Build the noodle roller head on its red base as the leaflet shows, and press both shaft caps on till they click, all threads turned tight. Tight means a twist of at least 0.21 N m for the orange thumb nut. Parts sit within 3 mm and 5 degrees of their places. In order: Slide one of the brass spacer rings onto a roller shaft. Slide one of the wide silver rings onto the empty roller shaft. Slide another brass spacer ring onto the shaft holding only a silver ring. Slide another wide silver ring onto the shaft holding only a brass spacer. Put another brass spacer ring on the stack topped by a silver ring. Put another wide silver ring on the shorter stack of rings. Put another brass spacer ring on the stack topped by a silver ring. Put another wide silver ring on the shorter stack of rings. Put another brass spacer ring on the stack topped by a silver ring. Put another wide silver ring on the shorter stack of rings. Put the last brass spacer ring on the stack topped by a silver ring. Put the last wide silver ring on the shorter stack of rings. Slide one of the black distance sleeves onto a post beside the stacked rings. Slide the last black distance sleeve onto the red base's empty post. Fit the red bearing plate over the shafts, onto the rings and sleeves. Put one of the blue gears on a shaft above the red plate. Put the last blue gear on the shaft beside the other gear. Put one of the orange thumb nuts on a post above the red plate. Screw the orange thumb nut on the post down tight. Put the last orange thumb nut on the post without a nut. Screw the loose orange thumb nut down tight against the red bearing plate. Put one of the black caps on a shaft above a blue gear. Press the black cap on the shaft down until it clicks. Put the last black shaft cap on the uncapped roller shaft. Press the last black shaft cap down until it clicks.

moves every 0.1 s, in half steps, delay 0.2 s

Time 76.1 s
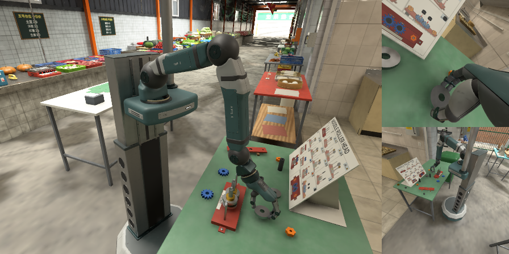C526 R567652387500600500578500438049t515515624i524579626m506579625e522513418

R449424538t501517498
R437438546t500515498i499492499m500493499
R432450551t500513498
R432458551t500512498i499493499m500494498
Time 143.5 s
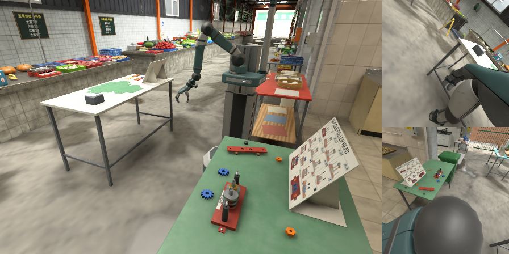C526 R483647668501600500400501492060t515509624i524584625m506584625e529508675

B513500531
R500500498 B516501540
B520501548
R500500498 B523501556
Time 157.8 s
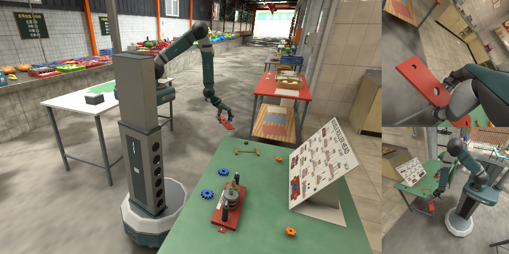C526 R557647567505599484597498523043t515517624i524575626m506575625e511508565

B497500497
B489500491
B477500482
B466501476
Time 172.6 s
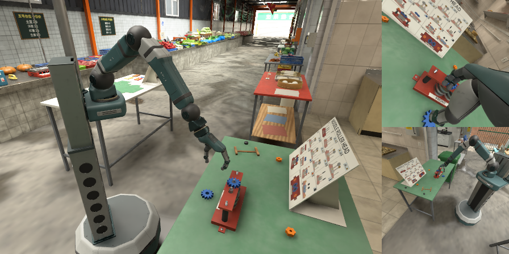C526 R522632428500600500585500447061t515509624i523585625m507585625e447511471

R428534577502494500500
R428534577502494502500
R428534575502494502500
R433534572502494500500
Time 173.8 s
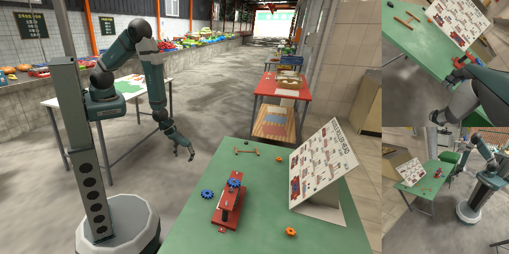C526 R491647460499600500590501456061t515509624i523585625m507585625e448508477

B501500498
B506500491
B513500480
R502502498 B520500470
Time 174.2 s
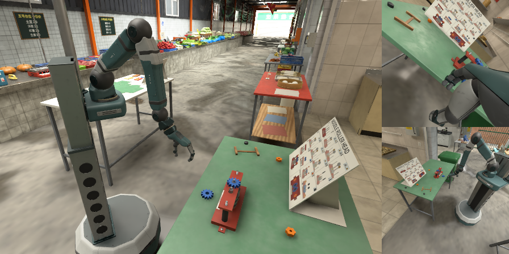C526 R491647460499600500589501455061t515509624i523585625m507585625e448507477

B526499461
R500500498 B531499452
B536498445
B541498437
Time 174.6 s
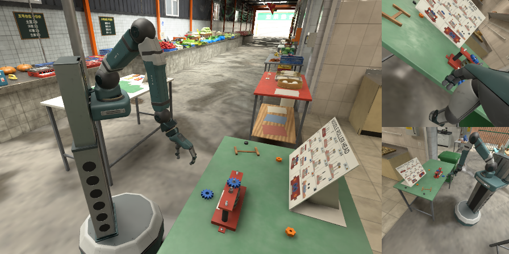C526 R494647451499600500584501446061t515509624i523585625m507585625e454508473

B545497430
R500500498500502500500 B548497425
B550497422
B551496420
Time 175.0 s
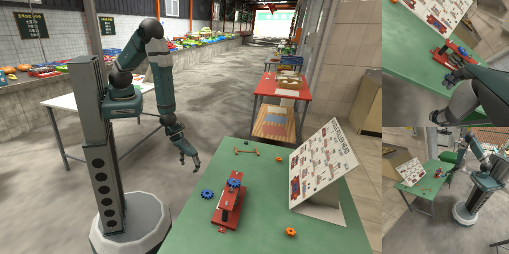C526 R499647435499600500572501431061t515509624i523585625m507585625e465507464

R500502500500500500500 B551496418
B550496420
R500500500 B549496424
B546497428
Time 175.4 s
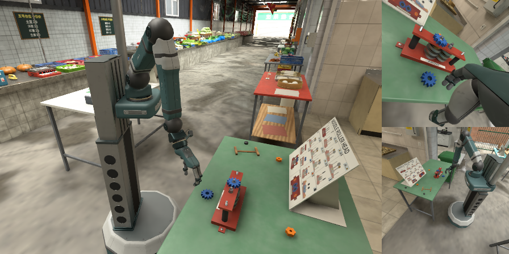C526 R501647415500600501553501415061t515509624i523585625m507585625e474508451

B542497434
B538497439
B533498447
R500500500 B528498458
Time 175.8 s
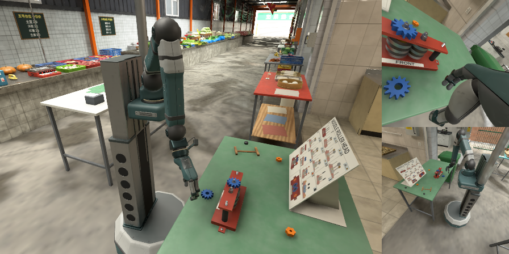C526 R498647398500600501534501406061t515509624i523585625m507585625e479508439

B522499467
B515499476
R500500500 B508499486
R500498502
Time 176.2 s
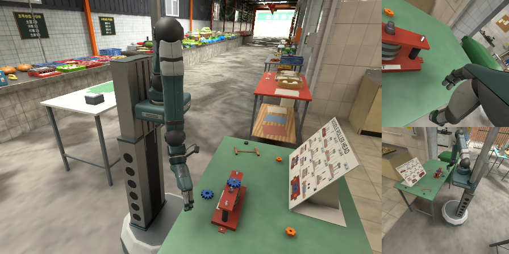C526 R496647388500600501522501403061t515509624i523585625m507585625e481508432

hold
hold
hold
hold
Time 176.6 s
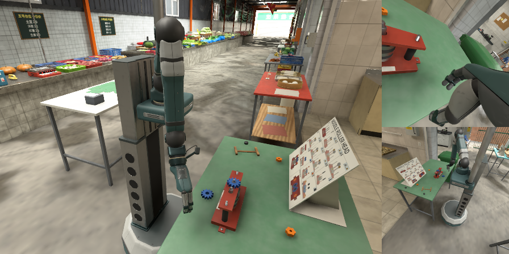C526 R495646387500600501521501402061t515509624i523585625m507585625e482507432

hold
hold
hold
R505486505500498500500 B500500500
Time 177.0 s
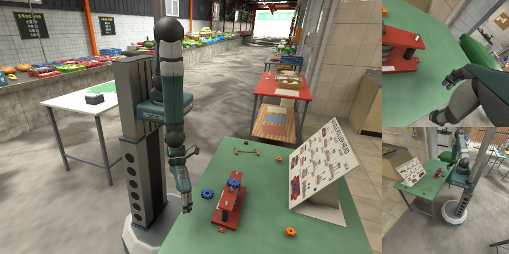C526 R495646387500600501521501402061t515509624i523585625m507585625e481507432

R512474514500496500500
R527486533500492500500
R544508550500486500500
R560524565500480500500
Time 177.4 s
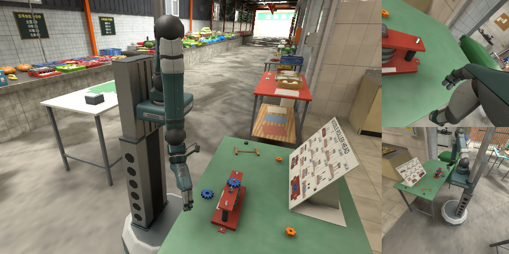C526 R496643389500600500523500403061t515509624i523585625m507585625e483504434

R568530575500476500500
R568532577500476500500
R565530572500476500500
R551524556500482500500
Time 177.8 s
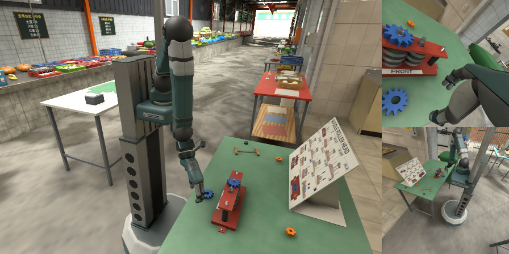C526 R508648403500600500537500407061t515509624i523585625m507585625e493508435

R536516539500488498500
R521508520500494498500
R509502508
hold
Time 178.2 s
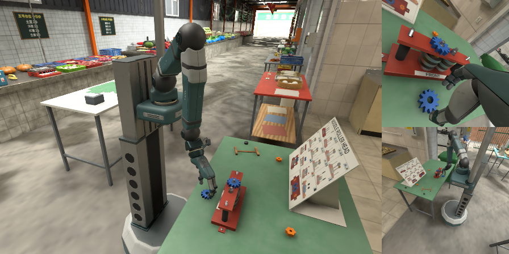C526 R517653412500600500548500412061t515509624i523585625m507585625e500512435

hold
hold
R500520500
R500538500
R500542498
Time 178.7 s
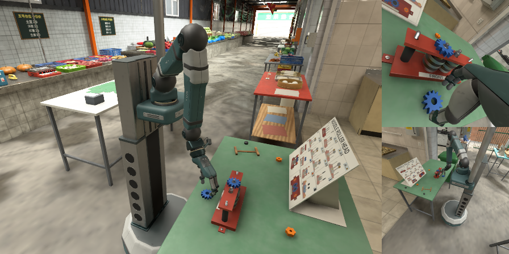C526 R518653413500600500548500413061t515509624i523585625m507585625e502514435

R500532500t500507500i500494500m500494500
R500518500500500500500t500513500i500488500m500488500
R500508500t500513500i500488500m500488500
Rt501500500i501500500m500499500
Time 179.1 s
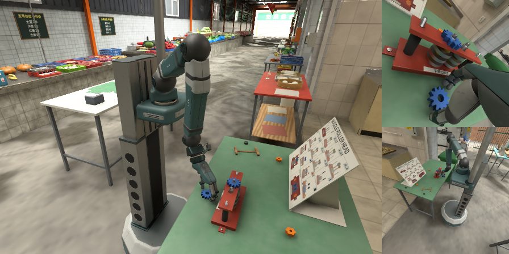C526 R518661413500600500548500412055t515512624i523582625m507582625e504520431

Rt501511499i500498500m499497499
Rt502524495i499491498m499491497
Rt503533491i498485497m499486496
Rt502527492i499486497m499486496
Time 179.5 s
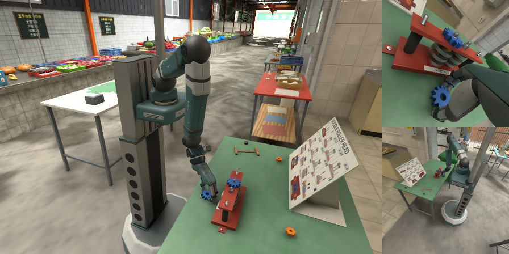C526 R518661413500600500548500413045t515517624i524578625m507578625e504521431

Rt502529491i499481496m499481495
hold
hold
R498482502t502528491i499484496m499483495
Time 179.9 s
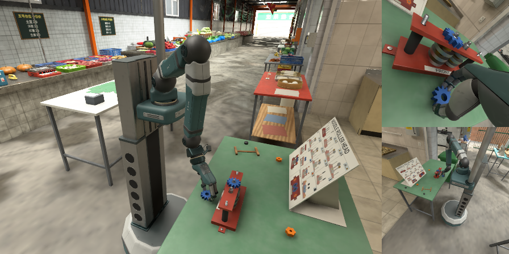C526 R518661413501600500548500412037t516523624i523574625m506575625e504521431

R500458502t501526492i499485497m499485496
R505426497t501524493i499487497m499486496
R510406492500498500500t501523494i500488498m499487497
R526402478500496500500t501522494m500488497
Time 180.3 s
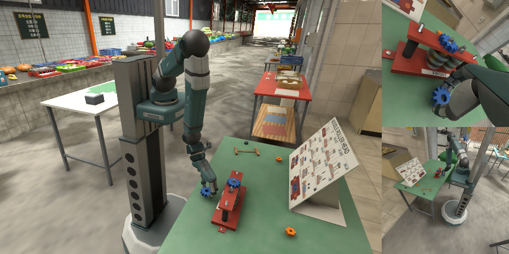C526 R518653413500600500548500413037t515522624i523574625m506574625e501512436

R543408463500494500500t501521495i500489498
R560422447502494500500
R569438443502492500500t501520495i499490498m499489497
R566456447t501520495
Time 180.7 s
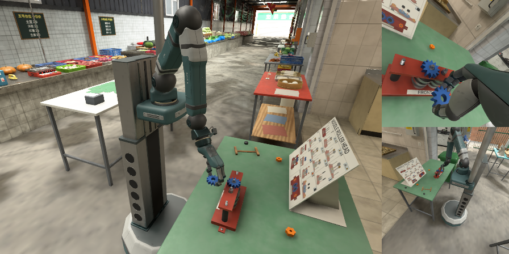C526 R527634406500600501551500414038t515521624i524573625m507574625e496496449

R555474455500494500500
R535498472t501521495
R519518487
R507518495
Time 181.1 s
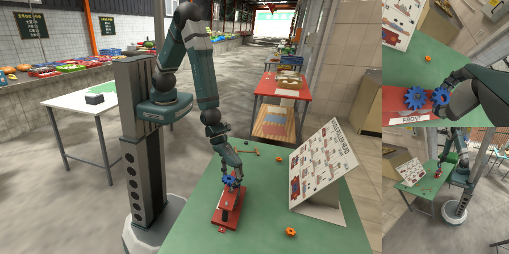C526 R538628396499600501555501416038t515521624i523573625m507574625e497496450

hold
hold
hold
R500500500501504496500
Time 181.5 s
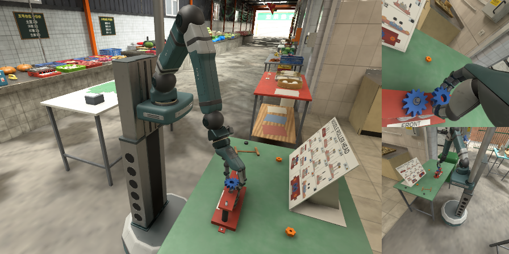C526 R539630396500600501555501417038t515521624i523573625m507574625e499498449

R500502498503510494500
R498504498503512492500
R498504498503512492500
R498502498503512492500
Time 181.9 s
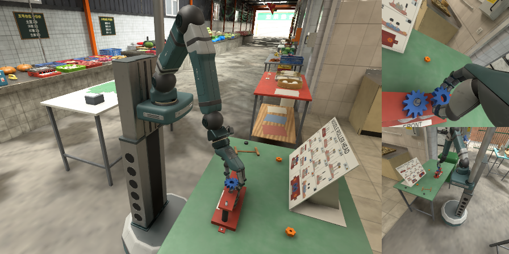C526 R539631395503600502550500414038t515521624i523573625m507574625e499498448

R498502500505512493500
R498502500505512493500
R498502500503512492500
R498502498503512492500
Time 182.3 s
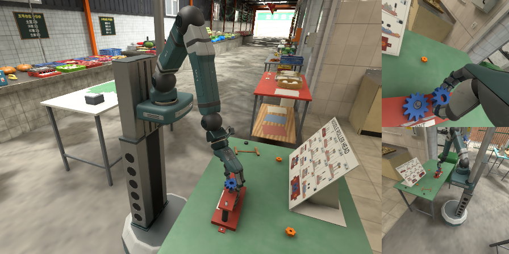C526 R539631395509599505542501409038t515521624i523573625m507574625e499499448

R498502498503512492500
R498506500503510494500
R498512500501506496500t501522494i500489498m499488496
R500518500500504498500
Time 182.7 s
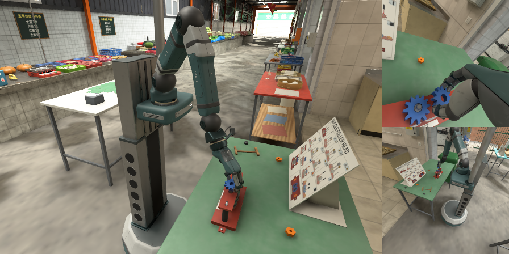C526 R539632395515599506535501406038t515521624i523573625m507574625e499499447

R500522500
R500520500
R500518500500498502500
R502512500497490506500t502523494
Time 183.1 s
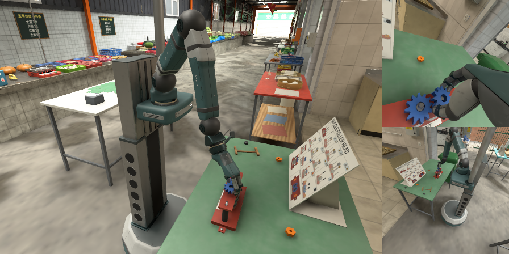C526 R539636395516598507533501406038t514521624i524573625m507574625e500502444

R502508502494482511500
R502508502494478513500
R504506503494478513500t501517497i499492499m499491498
R502504502494478513500t500506499i500497499m500497499
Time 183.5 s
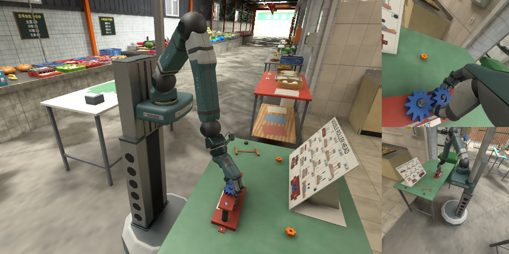C526 R539638395509600505543501410038t515521624i524573625m507574625e501503444

R502504502492480513500t500499500i500501500m500501500
R502502502495488507500t500497500i500503500m500503500
Rt500495500i500505500m500505500
Rt500491500i500509500m500509500
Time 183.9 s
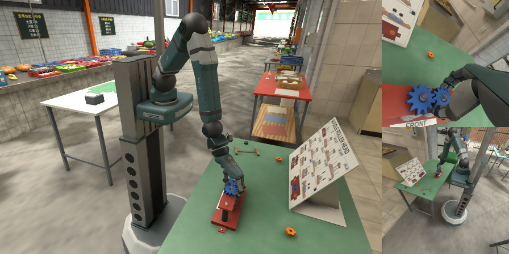C526 R539639396500600501555500416042t515519624i524575625m507576625e502504444

R500500500500500500500t500491500i500507500m499509500
Rt500496500i500503500m499507500
R500494500m499505500
R502474500m500498500
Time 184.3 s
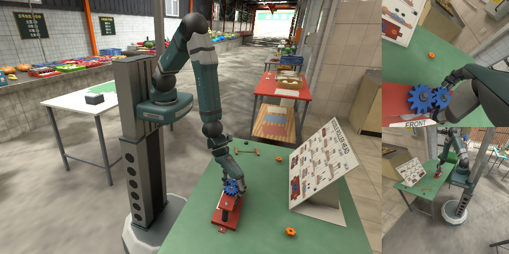C526 R539639396500600501555500416059t515510624i524583625m506585625e502504444

R507454507500498500500t500506500i500495500m500490500
R521438522500492500500m500488500
R538444539500488500500i500495500m500495500
R557472559500482500500t500504500i500495500m500496500
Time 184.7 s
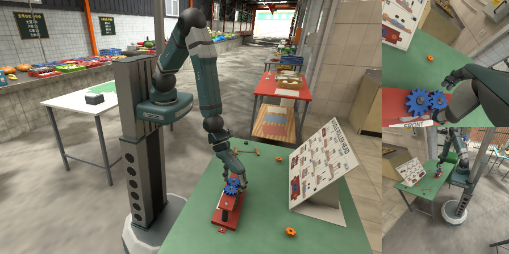C526 R541630397500600500557500418049t515514624i524579625m506578625e500498450

R571502573502476500500t500504500
R578518578500474500500i500498500
R581526581500474500500t500501500
R581530583500474500500t501504500i500497500m500498500
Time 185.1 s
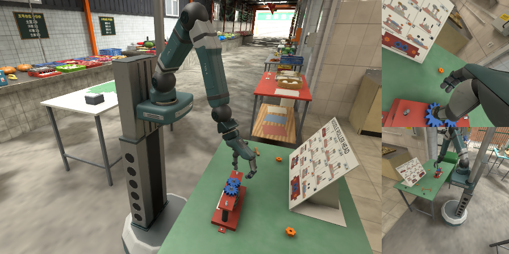C526 R554628411500600500569500428041t515519624i524574625m506575625e505496457

R581528583500474500500t500501500i500499500m500500501
R581528585502474500500i500501500m500500501
R581528585500476498500t500499500i500502500m500501500
R581530585500476498500t500499500i500501500
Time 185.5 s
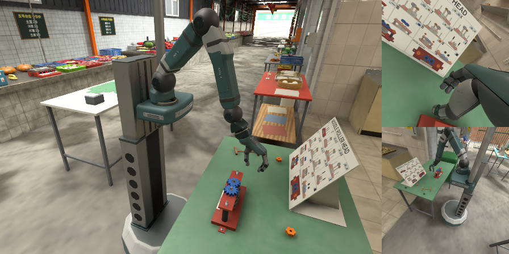C526 R570634428499600500582501443038t515520624i524573625m506574626e516501462

R581530585500476498500
R581528585500476500500
R580528587500478500500
R579528585502478498500
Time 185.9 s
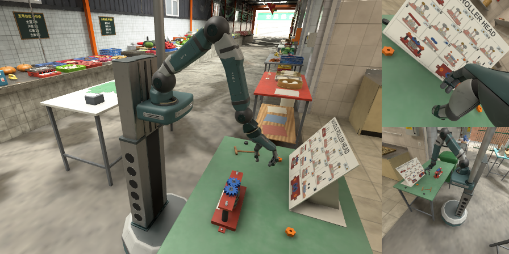C526 R587640444499600500591501458040t515520624i524575625m506575625e527507468

R579528585500480498500
R579528585500480498500
R577528582500480498500
R574526578500482500500
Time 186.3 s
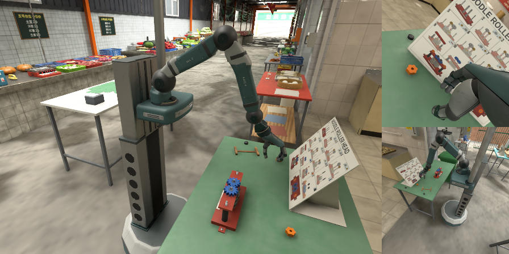C526 R603646461499600500596501473040t515519624i524575625m506575625e536515477

R563524570500486500500
R546518553500490498500
R529510533500494498500
R513504517
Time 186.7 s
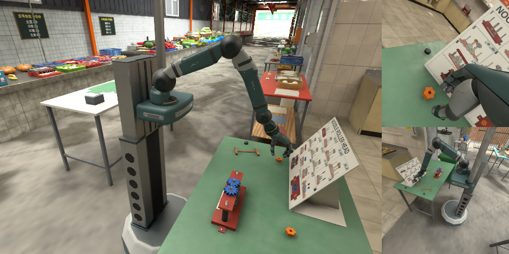C526 R617651475499600500599501483040t515519624i524575625m506575625e542523483

hold
hold
hold
R500510500
R500522500
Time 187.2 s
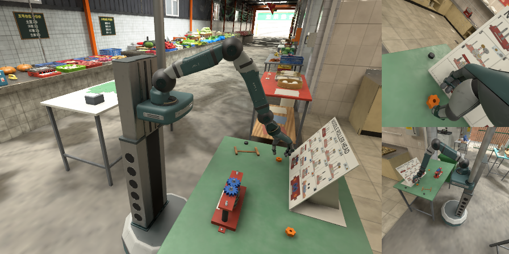C526 R618652477499600500599501485040t515519624i524575625m506575625e543524485

R500534500
R500538500t500506500i500494500m500494500
R500530500t500503500i500498500m500498500
R500520500t501514497i499494499m500494498
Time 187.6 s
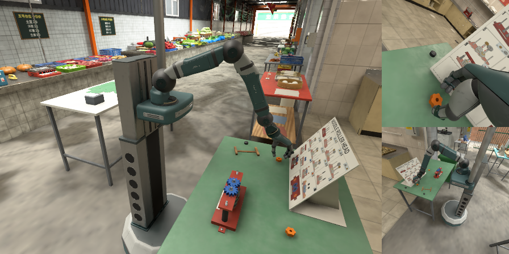C526 R618657477499600501599501485040t515520624i524574625m506575625e545529484

R498510500t500504500i500495500m500495500
Rt500503500
Ri500499500m500499500
Rt501515495i499495498m500495497
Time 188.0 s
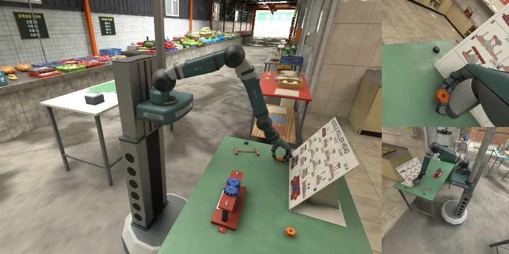C526 R618661477500600501599501485026t515527624i523568625m506569625e546531484

R500498500t503527490i499490496m500490495
R498484498t503528489i499488496m500489495
R493468495t503528489i498485496m499486495
R475464481500504500500
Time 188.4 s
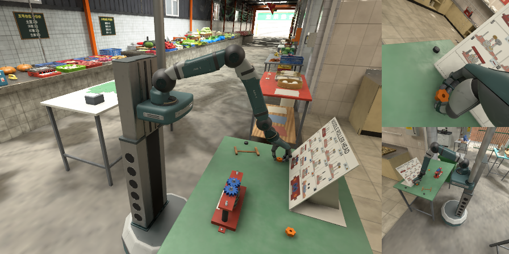C526 R618660477499600501599501485022t516530623i524568625m506568624e546530484

R458466464500508500500
R438468449500512500500t503526490
R425468438500516500500t502524491i498487496m500488496
R420466433500518500500t502523492m501489496
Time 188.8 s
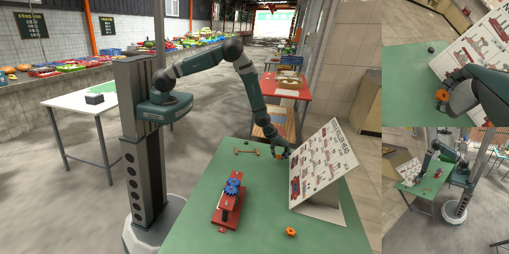C526 R612653472500600500598500481022t516531623i523567625m505567624e541521481

R420466433500518502500t502521493i499489497m501490497
R420466433500518502500t502520493
R419468431500520502500t502519494i499490498m500491497
R417468429500520502500
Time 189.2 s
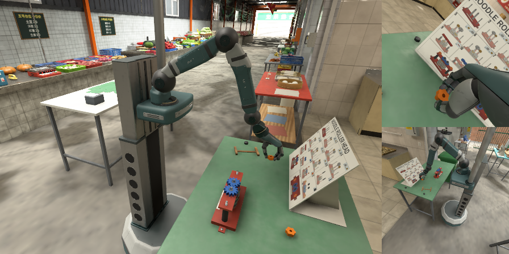C526 R595646459500600501595500468022t516530623i524567625m506567625e532511474

R419466429500520502500t502518494
R419466431500522502500t502517495i498491498m499491497
R419466431500524500500i498491497m499492497
R417466429500524500500t501516495
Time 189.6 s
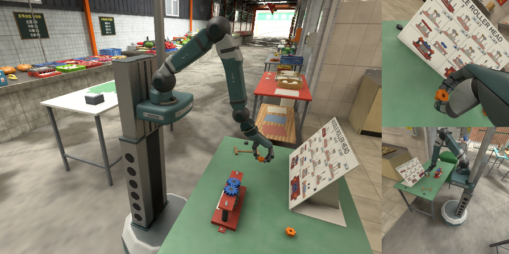C526 R578638445500600501589500455022t516530623i524567625m507568625e521502468

R417466429500524502500
R419468431500524502500
R424470436500524502500t502519494m500491497
R440480447500518502500
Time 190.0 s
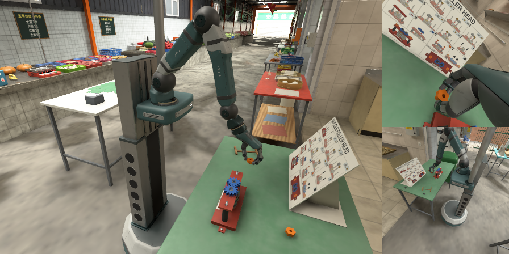C526 R561631432500600501580500440022t516530624i523567625m506567625e510495463

R456492460500514502500t502520493i499489497
R474510475
R488524488
R497520495
